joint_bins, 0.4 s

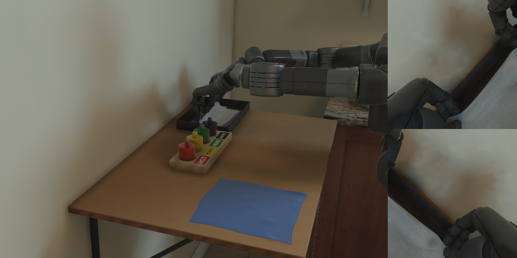R joints 70 38 -69 77 -132 50 -148, 666 -213 952, 20 2 -98, 96 20 20, 0, tips 16 43 123, 24 58 125, 6 57 125, -10 42 57, -21 42 52. L joints 89 8 -102 67 45 -53 68, 654 -29 952, 21 1 -98, -96 20 -21, 0, tips 16 -40 123, 23 -54 125, 6 -53 124, -10 -43 56, -22 -41 51. Torso joints 321. Base. Camera 23 1507 1531, 37 -86 -36, -92 -40 1

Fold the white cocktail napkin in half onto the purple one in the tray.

128 130 128 128 130 127 126 0 128 126 129 128 128 128 128 128 128 128 127 130 128 127 129 128 128 128 128 128 128 128 0 128 128 128 128 128 128 128 128 128 128 128 128 128 128 128 128 128 128 128
